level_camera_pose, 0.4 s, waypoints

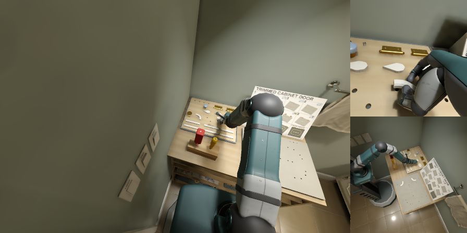R 345 801 611, -31 90 32, 73 0 69, 3, tips 18 34 106, 18 59 108, 7 44 67. Base. Camera 837, 0 78 62, 100 0 0
R586700403469590532573500569003t500500500i500500500m500500500 B500500500

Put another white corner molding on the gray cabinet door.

R615695379479591534584500554000t500502499i501496499m500501499
